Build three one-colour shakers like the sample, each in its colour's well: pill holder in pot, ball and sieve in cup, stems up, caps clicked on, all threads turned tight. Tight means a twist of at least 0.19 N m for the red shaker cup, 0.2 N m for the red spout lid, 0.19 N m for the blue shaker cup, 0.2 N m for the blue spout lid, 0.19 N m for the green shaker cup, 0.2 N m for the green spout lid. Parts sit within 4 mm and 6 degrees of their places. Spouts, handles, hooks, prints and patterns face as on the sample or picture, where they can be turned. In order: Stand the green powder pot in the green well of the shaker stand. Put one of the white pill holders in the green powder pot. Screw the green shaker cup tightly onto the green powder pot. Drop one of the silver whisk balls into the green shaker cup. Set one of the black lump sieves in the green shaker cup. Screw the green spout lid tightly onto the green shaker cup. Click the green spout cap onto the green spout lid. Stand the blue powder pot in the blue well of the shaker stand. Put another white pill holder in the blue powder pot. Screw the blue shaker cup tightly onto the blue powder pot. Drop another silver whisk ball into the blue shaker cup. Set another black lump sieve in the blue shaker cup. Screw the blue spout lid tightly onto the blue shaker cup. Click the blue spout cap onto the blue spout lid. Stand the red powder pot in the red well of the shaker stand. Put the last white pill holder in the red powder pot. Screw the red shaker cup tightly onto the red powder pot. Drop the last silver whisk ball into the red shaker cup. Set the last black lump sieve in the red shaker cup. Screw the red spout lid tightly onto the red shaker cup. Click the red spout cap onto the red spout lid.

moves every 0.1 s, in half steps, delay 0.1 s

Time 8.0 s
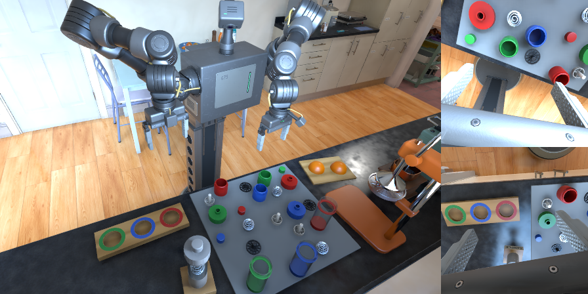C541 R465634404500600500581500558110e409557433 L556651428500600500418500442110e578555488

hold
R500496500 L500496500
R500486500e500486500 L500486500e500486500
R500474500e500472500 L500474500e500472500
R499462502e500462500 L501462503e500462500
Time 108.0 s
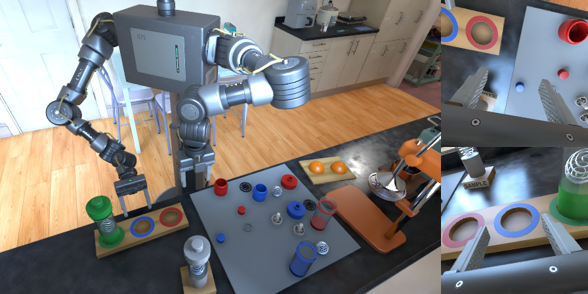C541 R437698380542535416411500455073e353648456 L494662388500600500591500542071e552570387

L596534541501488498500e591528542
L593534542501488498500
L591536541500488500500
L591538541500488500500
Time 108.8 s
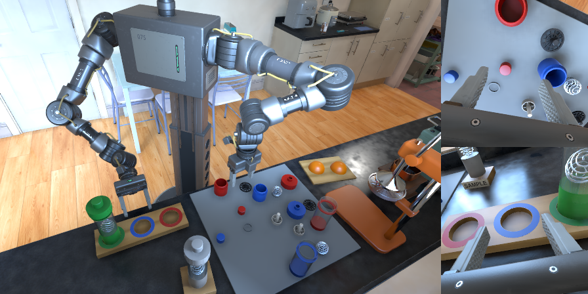C541 R437698380542535416411500455073e353648456 L534678405499600500582501558071e590584416

L575544533501488498500
L558542527500488500500
L543538520500488500500
R500500500 L526530510498488499500
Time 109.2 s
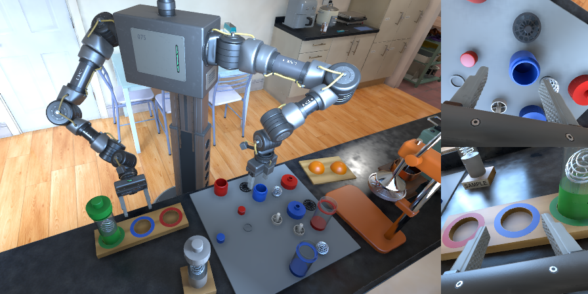C541 R437698380542535416411500455073e353648456 L549688411500600500576500565071e599588430

L515524505498488499500
L504514502500492500500
L500504500
hold
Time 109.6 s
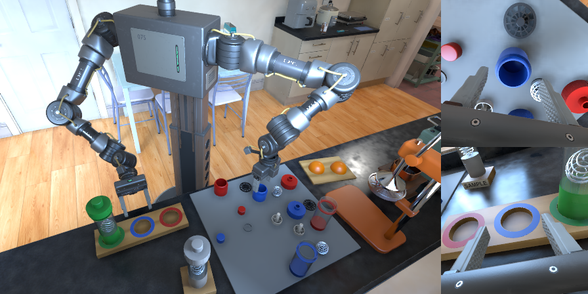C541 R437698380542535416411500455073e353648456 L551692412500600500571500570071e599588431

hold
hold
L498514499
L497528496
L499536497e493512486
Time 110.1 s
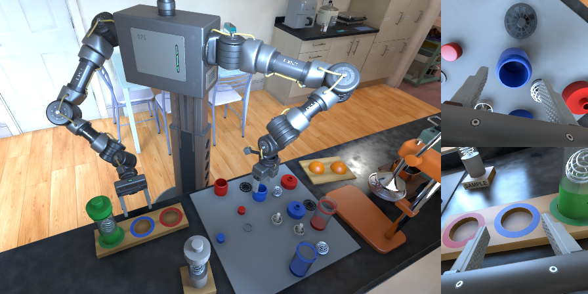C541 R437698380542535416411500455073e353648456 L551694412500600500572500570071e598589429

L498536499e492520489
L499530502e493516490
L500520500
L500510500
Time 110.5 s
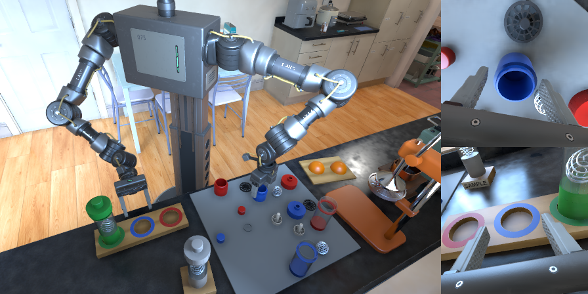C541 R437698380542535416411500455073e353648456 L551701412500600500571500570071e597592427

hold
L500500500
L500500500500500500480
hold
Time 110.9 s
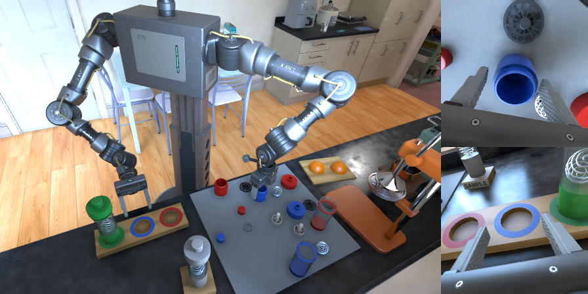C541 R437698380542535416411500455073e353648456 L551702412500600500572500570071e596592426

hold
hold
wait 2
L498496499500500500493
L498486499500500500504
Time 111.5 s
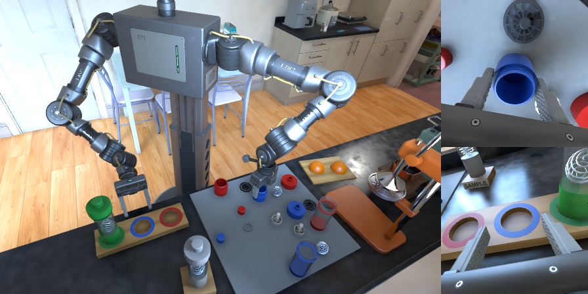C541 R437698380542535416411500455073e353648456 L551702412500600500572500570056e596592426

L495476497500498500500
L477472492500492500500
L457472484500486500500
L431476472500484500500
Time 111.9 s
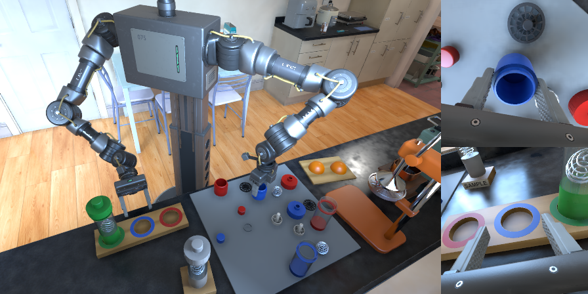C541 R437697380542535416411500455073e353648456 L548697410500600500569500573056e595591424

L411478463500482500500
L402482459501482498500
L400486460500482500500
L399488461500482500500
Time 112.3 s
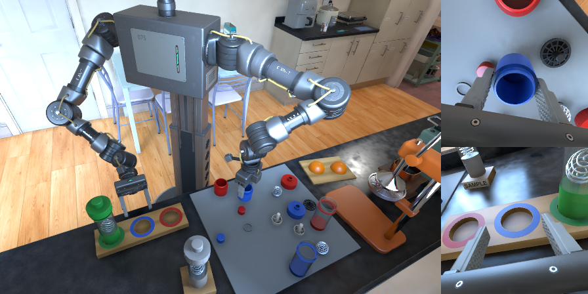C541 R437698380542535416411500455073e353648456 L529693403500600500559500581056e580593405

L401488462500482500500
L400490460500482500500e400498426
L399492457500482500500e400496435
L400494460500482500500e398498445
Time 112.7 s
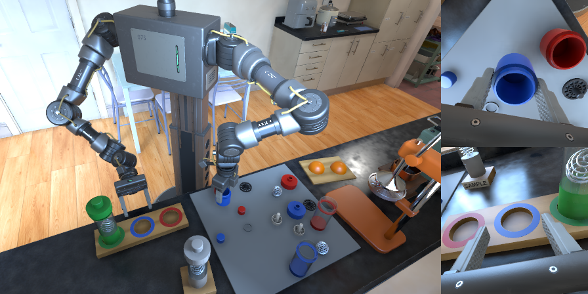C541 R437698380542535416411500455073e353648456 L508691394500600500547500588056e559594390

L398494459500482500500
L398494459499482502500
L400496460499482502500
L400500460500482500500
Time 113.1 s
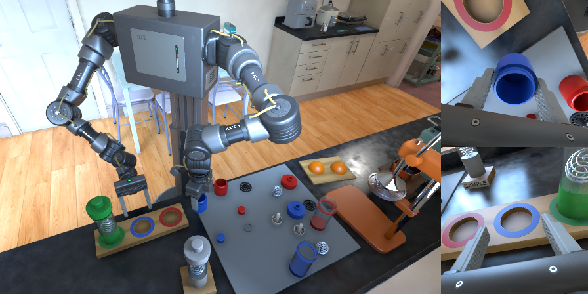C541 R437698380542535416411500455073e353648456 L486690386500600500535500594056e538594381

L400500460498482499500
L400500460497482501500
L400502460499484502500
L405506462500484500500e406504498
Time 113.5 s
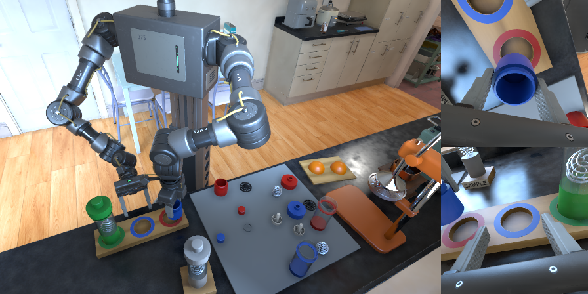C541 R437698380542535416411500455073e353648456 L464690377500600500522500598056e517596378

L411508465500482500500e406502502
L426510470497482501500
L443512475497482501500
L465514486500482500500
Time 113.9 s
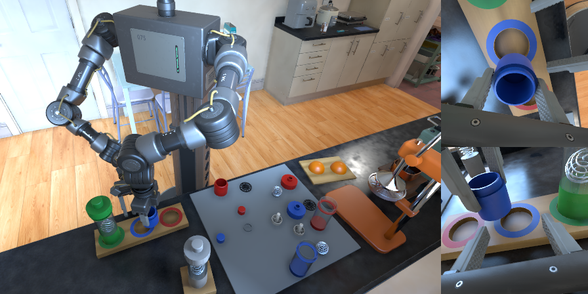C541 R437698380542535416411500455073e353648456 L446692370500600500509500600056e500598380

L479512492500484500500
L491508496499490502500
hold
hold
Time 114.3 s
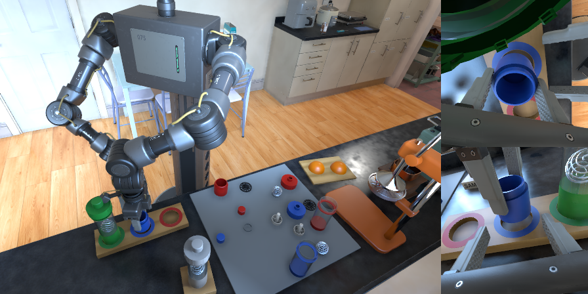C541 R437698380542535416411500455073e353648456 L442694369499600500500500600056e496600381

hold
L500504504501500498500
L498510508
L499510506
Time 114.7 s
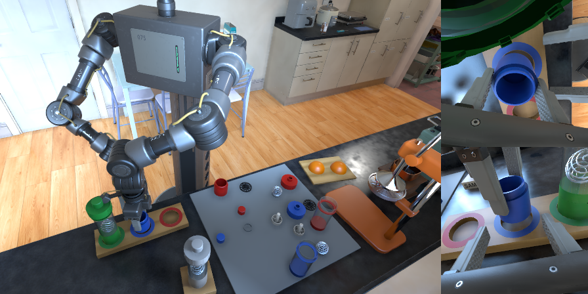C541 R437698380542535416411500455073e353648456 L442695369500600500500500600056e496600381

L501508503
L502506501
L500508500
L500508500
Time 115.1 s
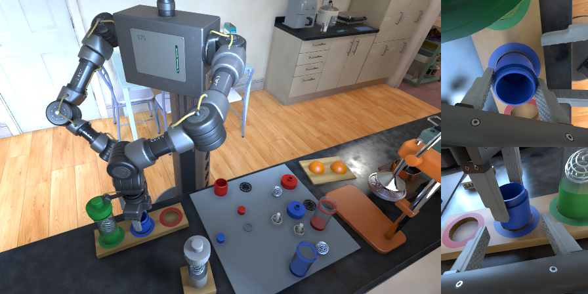C541 R437698380542535416411500455073e353648456 L442697370500600500500500600056e496602381

L500508500
hold
L500502500
hold
